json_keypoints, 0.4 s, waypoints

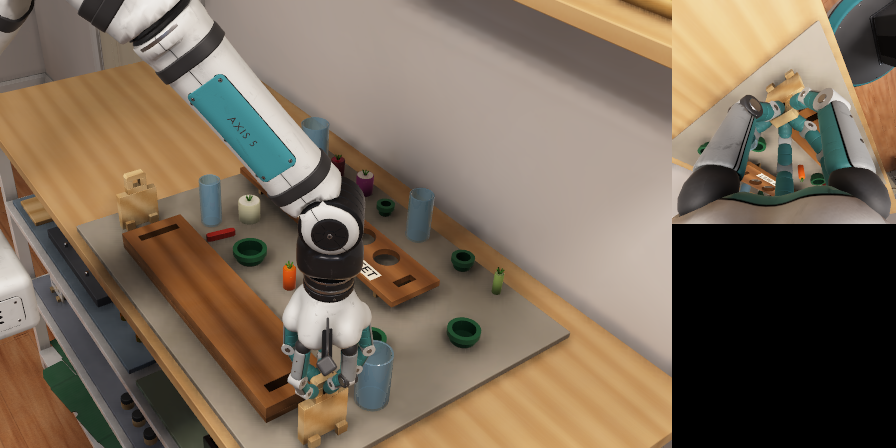R 444 -311 966, 0 0 -100, -1 100 0, 10, tips 0 -12 146, 23 -6 146, 6 12 145, -6 11 145, -23 -6 146. Base. Camera 3 -905 1729, 49 65 -58, 82 -58 4
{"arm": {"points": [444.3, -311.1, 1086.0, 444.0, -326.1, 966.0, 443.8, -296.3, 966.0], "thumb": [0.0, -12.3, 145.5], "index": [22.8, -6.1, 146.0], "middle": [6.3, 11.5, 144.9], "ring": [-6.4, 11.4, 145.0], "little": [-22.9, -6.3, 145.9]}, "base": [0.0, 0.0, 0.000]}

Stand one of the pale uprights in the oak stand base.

{"arm": {"points": [454.8, -293.1, 1132.0, 448.2, -287.7, 1011.8, 448.3, -267.8, 1014.4], "thumb": [0.0, 8.0, 132.3], "index": [-6.1, 1.4, 127.7], "middle": [-6.1, -10.3, 127.2], "ring": [5.6, -10.6, 128.0], "little": [6.0, -0.2, 128.9]}, "base": [-0.1, -0.1, 0.000]}
